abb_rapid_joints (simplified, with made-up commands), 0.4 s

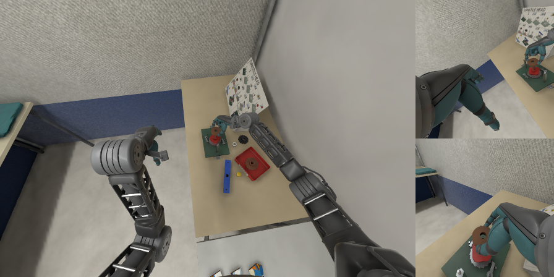R joints 33 25 -35 73 63 -52 4, 623 -119 149, -15 45 -88, 95 32 0, 30, tips 14 15 124, 15 76 125, 6 44 63, -10 43 56. L joints 16 -10 -15 134 -16 -115 3, 451 140 380, 0 0 -100, -100 0 0, 96, tips 15 12 123, 21 -106 124, 4 -106 125, -13 -107 122. Torso joints 553. Base. Head -9 63. Camera 223 -9 847, 45 -7 -89, -15 -99 0
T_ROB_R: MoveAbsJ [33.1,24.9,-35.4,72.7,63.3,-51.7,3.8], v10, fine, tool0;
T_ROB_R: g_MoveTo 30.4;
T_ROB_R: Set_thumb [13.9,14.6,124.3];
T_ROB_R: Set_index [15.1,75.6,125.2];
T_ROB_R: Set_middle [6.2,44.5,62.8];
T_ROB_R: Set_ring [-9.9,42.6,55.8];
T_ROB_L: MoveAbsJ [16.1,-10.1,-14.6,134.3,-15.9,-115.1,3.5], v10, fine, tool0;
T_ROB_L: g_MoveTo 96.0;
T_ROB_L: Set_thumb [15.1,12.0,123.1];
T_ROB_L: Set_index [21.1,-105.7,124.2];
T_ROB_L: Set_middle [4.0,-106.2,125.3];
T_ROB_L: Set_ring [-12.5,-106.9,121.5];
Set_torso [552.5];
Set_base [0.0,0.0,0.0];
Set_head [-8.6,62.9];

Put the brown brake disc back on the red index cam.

T_ROB_R: MoveAbsJ [32.7,24.4,-35.5,71.3,63.7,-50.7,2.3], v30, fine, tool0;
T_ROB_R: g_MoveTo 15.0;
T_ROB_R: Set_thumb [15.9,32.7,121.3];
T_ROB_R: Set_index [16.3,58.1,122.1];
T_ROB_R: Set_middle [6.2,44.6,62.8];
T_ROB_R: Set_ring [-9.9,42.6,55.7];
Set_head [-8.6,62.8];
